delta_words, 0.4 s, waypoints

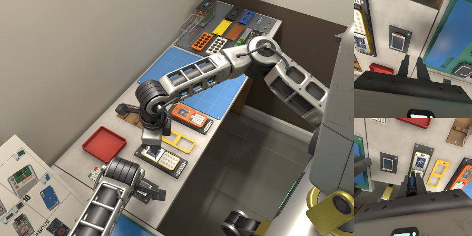R -44 652 401, -1 100 0, 6 0 100, 16. L -117 698 271, -11 98 18, -47 11 -88, 20. Base. Camera 759, 2 79 61, 100 -3 0

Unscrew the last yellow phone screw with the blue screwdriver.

R right 1 down 7 ccw 56 tipright 1 close 16 L right 0 tipaway 0 B500500500
